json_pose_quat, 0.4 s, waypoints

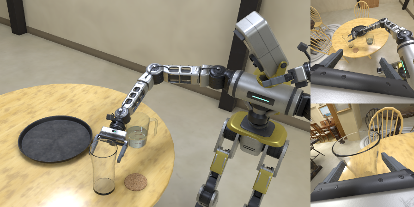R 618 -447 922, 92 24 -29, 25 -97 0, 110. L 318 44 1299, 15 -82 -55, -94 4 -33, 110. Camera 1405 176 1852, -74 -39 -55, -51 86 7
{"right": {"position": [0.618, -0.447, 0.922], "rotation": [0.075, -0.798, -0.103, -0.589], "gripper": 0.110}, "left": {"position": [0.318, 0.044, 1.299], "rotation": [0.226, 0.551, -0.685, 0.420], "gripper": 0.110}}

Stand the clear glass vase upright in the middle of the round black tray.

{"right": {"position": [0.616, -0.446, 0.887], "rotation": [0.079, -0.782, -0.100, -0.609]}}
